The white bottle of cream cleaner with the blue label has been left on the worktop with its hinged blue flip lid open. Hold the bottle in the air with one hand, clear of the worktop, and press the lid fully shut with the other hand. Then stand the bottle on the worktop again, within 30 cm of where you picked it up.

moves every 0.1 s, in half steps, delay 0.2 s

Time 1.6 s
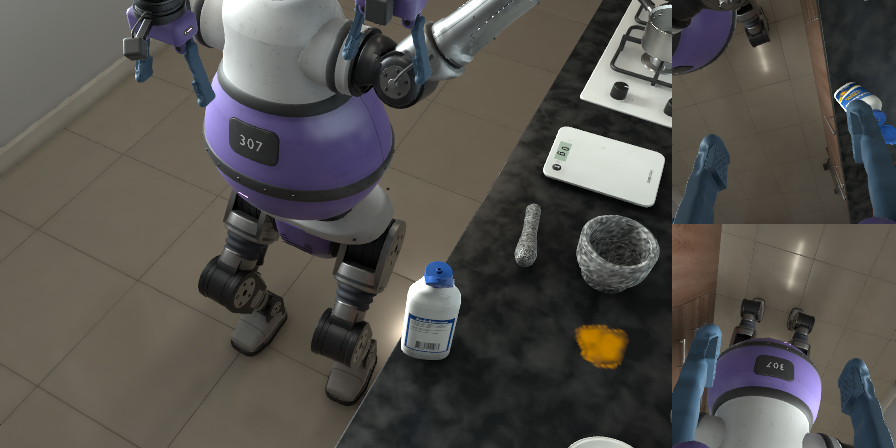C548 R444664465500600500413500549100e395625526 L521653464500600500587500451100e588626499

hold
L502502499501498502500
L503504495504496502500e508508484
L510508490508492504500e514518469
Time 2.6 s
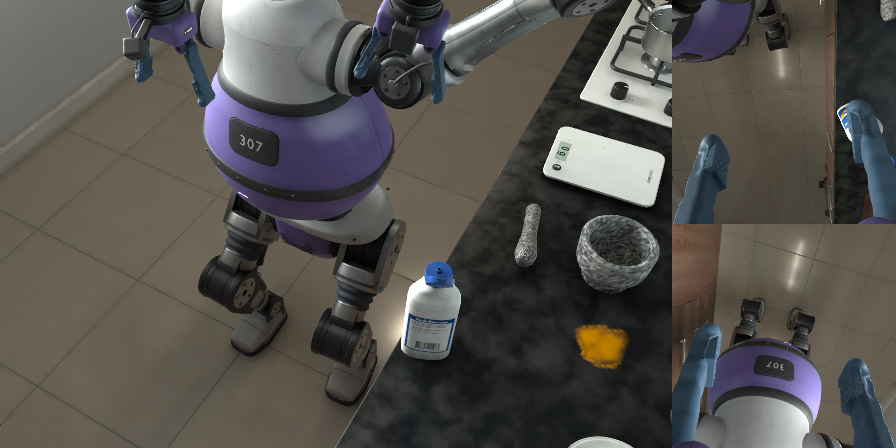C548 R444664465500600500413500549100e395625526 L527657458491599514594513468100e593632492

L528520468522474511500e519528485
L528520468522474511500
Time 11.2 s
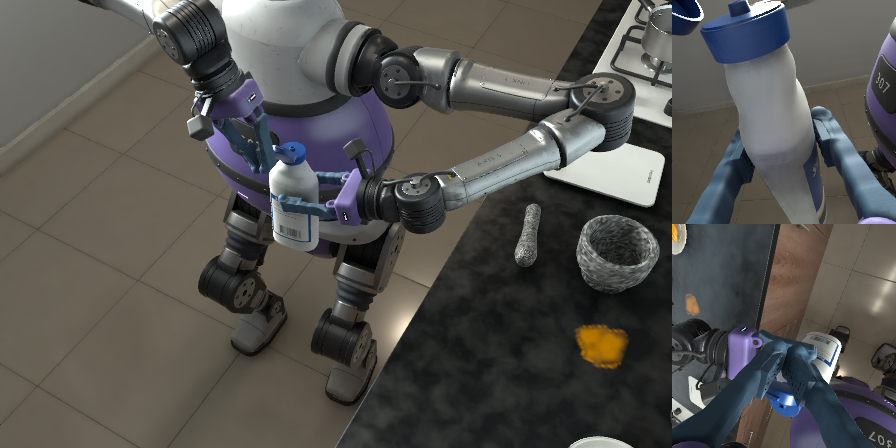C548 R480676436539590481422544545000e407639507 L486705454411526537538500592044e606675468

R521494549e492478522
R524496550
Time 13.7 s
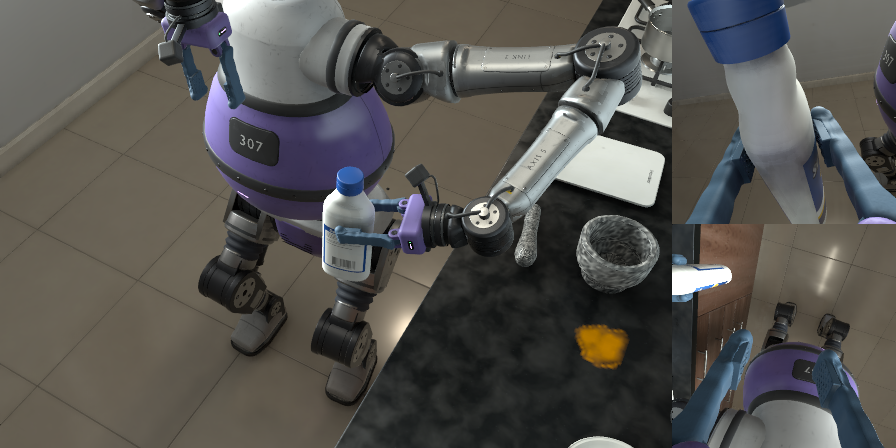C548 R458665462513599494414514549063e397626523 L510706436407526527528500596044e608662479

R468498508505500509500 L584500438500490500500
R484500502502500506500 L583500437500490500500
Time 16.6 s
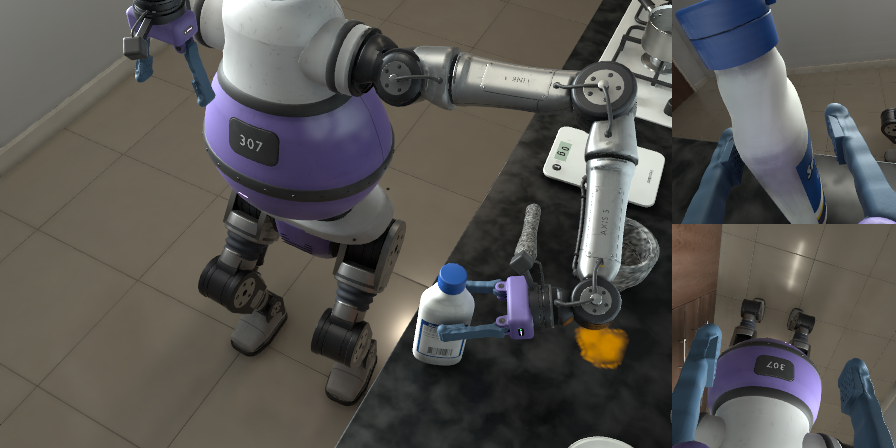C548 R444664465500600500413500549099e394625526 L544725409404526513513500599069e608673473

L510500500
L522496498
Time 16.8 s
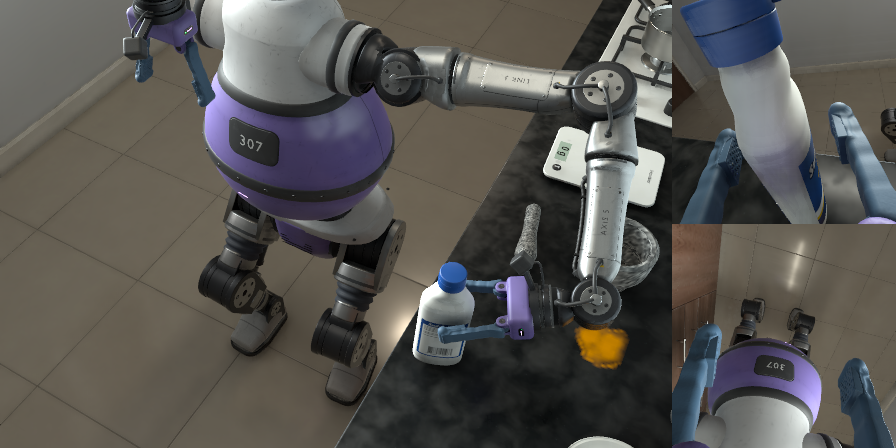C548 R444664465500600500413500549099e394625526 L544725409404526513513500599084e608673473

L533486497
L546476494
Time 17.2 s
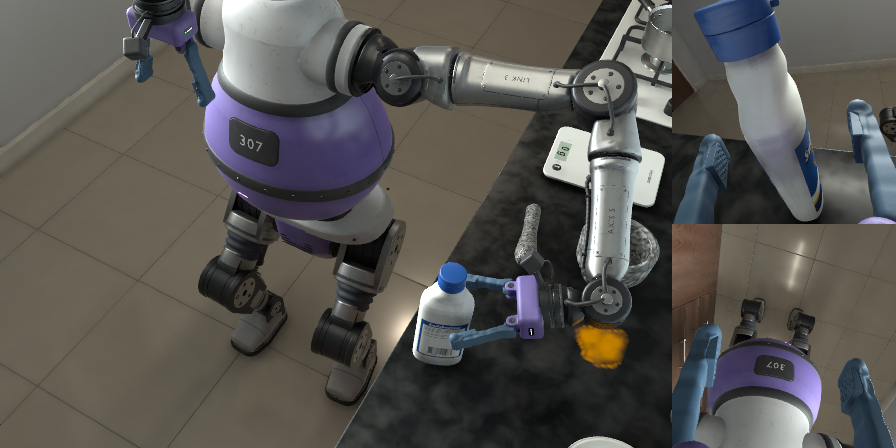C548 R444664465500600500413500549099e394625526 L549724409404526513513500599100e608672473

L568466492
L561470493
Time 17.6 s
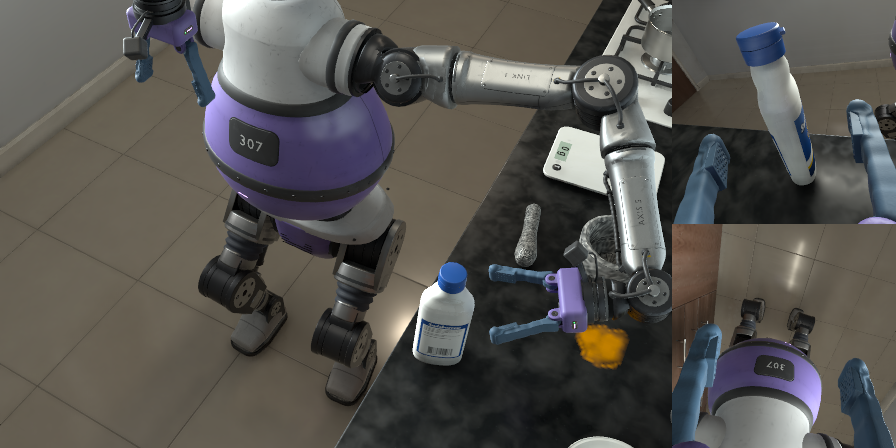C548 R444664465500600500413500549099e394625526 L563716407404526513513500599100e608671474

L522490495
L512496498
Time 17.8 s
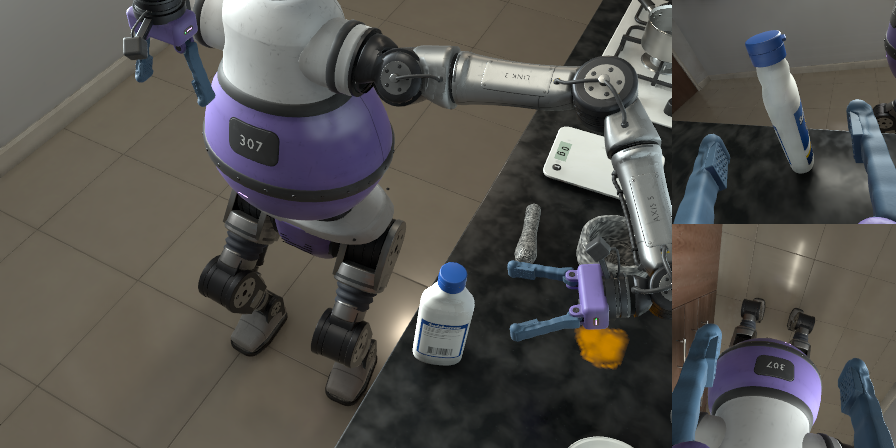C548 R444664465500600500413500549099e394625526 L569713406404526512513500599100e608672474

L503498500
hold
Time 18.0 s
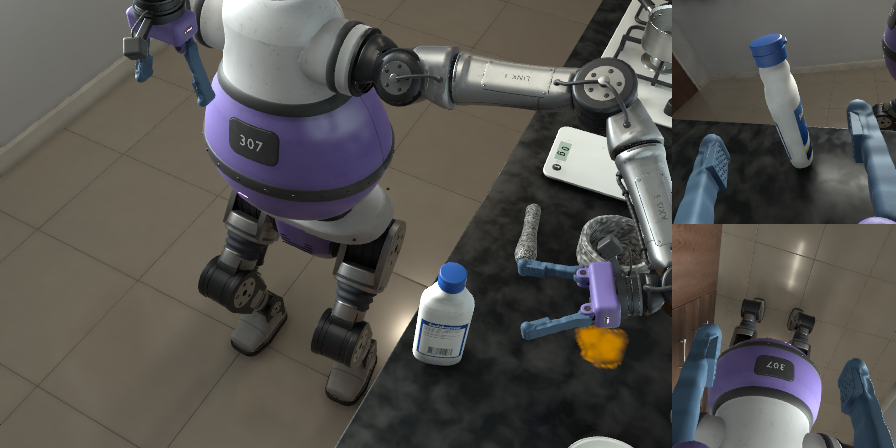C548 R444664465500600500413500549099e394625526 L572712406404526513513500599100e608672473

hold
hold
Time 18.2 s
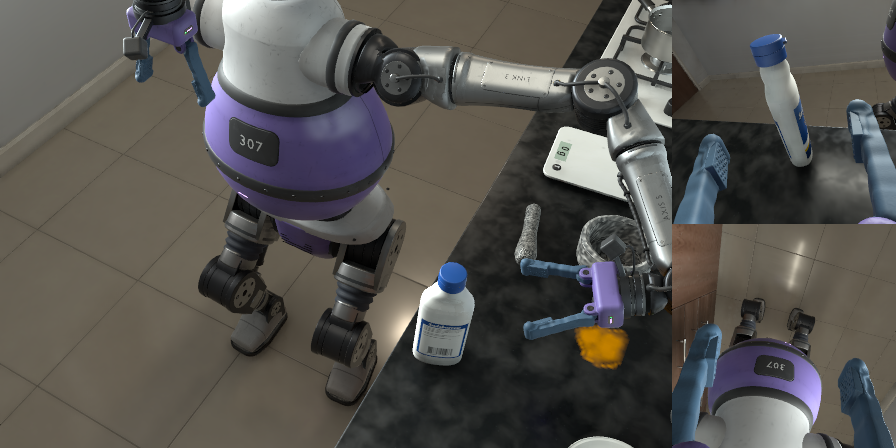C548 R444664465500600500413500549099e394625526 L572712406404526513513500599100e608672473

hold
hold
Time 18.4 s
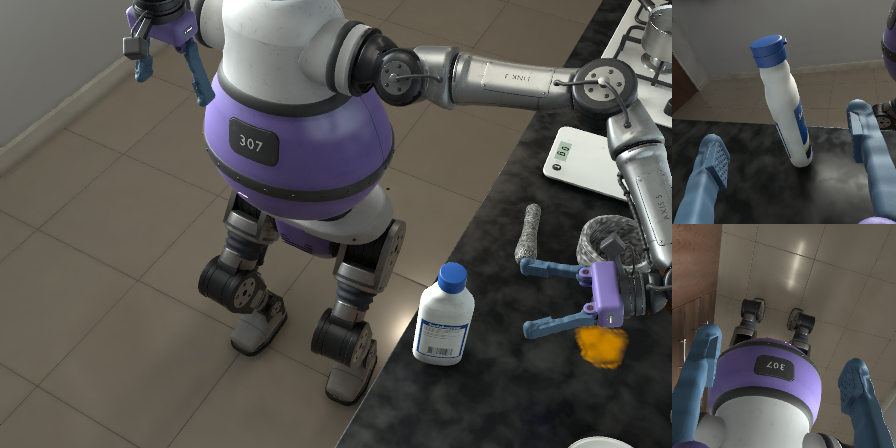C548 R444664465500600500413500549099e394625526 L572712406404526513513500599100e608672473

hold
hold
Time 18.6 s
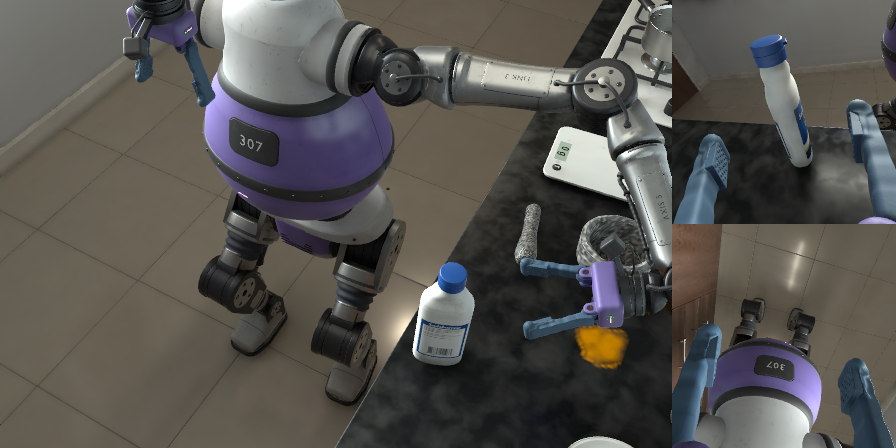C548 R444664465500600500413500549099e394625526 L572712406404526513513500599100e608672473

hold
hold
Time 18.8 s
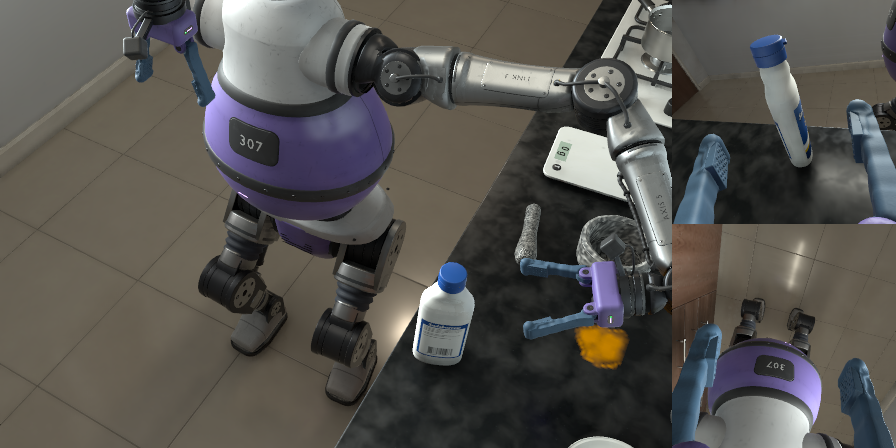C548 R444664465500600500413500549099e394625526 L572712406404526513513500599100e608672473

done
